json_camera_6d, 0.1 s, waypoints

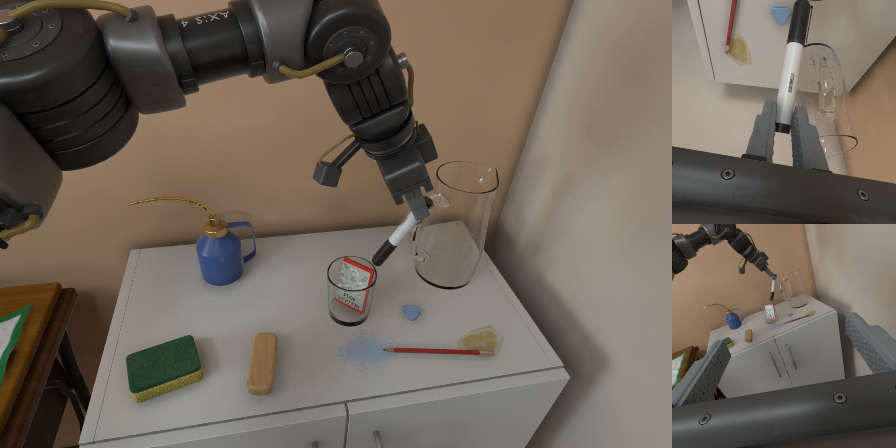R 101 344 -45, 11 -55 83, 99 15 -4, 110. L 111 -26 589, 40 58 71, -18 -71 68, 16. Camera 572, 4 -79 -61
{"right": {"position": [0.101, 0.344, -0.045], "rotation": [0.100, -0.823, -0.559, 0.989, 0.146, -0.038], "gripper": 0.110}, "left": {"position": [0.111, -0.026, 0.589], "rotation": [-0.900, 0.400, 0.175, -0.181, -0.707, 0.684], "gripper": 0.016}}

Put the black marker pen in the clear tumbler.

{"right": {"position": [0.100, 0.344, -0.045], "rotation": [0.100, -0.823, -0.559, 0.989, 0.145, -0.038], "gripper": 0.110}, "left": {"position": [0.110, -0.022, 0.592], "rotation": [-0.893, 0.421, 0.156, -0.206, -0.692, 0.692], "gripper": 0.009}}
